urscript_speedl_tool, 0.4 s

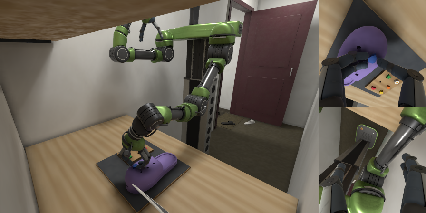R -56 -94 1102, 13 99 9, -95 9 31, 126, tips 0 -75 146, 12 74 147, -12 74 147. L -102 432 497, 0 100 0, -98 0 22, 17, tips 0 17 129, 12 -17 131, -12 -16 131. Base. Camera 1364, 0 34 94, 100 1 0

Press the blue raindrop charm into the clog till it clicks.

speedl(in_tool([0.000, 0.000, 0.000, 0.00, 0.00, 0.00]), a=5) # right
rq_move(0) # right
set_thumb([0.000, 0.000, 0.000]) # right
set_index([0.000, 0.000, 0.000]) # right
set_middle([0.000, 0.000, 0.000]) # right
speedl(in_tool([0.001, -0.028, -0.034, 0.28, -0.02, 0.00]), a=5) # left
rq_move(220) # left
set_thumb([0.000, 0.000, 0.000]) # left
set_index([0.000, 0.000, 0.000]) # left
set_middle([0.000, 0.000, 0.000]) # left
set_base([0.000, 0.000, 0.000])
